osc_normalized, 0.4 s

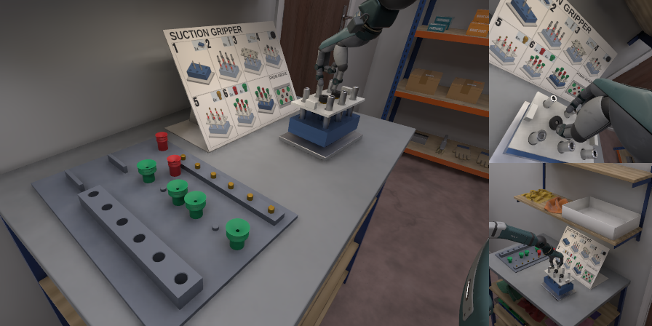R 558 -135 166, 0 0 -100, 96 -29 0, 16, tips 15 25 125, 16 68 126, 6 43 74. Base. Camera 224 507 365, 57 -62 -54, -71 -70 5

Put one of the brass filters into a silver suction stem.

[0.000, 0.000, 0.110, 0.000, 0.000, 0.000, 0.65, 0.000, 0.000, 0.000, 0.000, 0.000, 0.000, 0.000, 0.000, 0.000, 0.000, 0.000, 0.000]
